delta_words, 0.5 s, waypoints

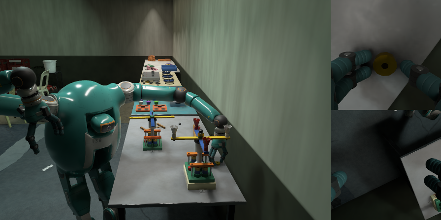R -416 369 839, 14 98 16, 30 -20 93, 98, tips 0 -58 146, 12 56 147, -12 57 146. L 296 684 1278, 0 100 1, 89 0 46, 35, tips 0 26 145, 12 -25 147, -12 -26 146. Base. Camera 1506, 0 29 96, 100 -1 0

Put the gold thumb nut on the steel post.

R right 0 cw 1 open 1t500500500i500500500m500500500 L down 5 tipright 1 close 17t500492500i500509500m500508500 B500500500
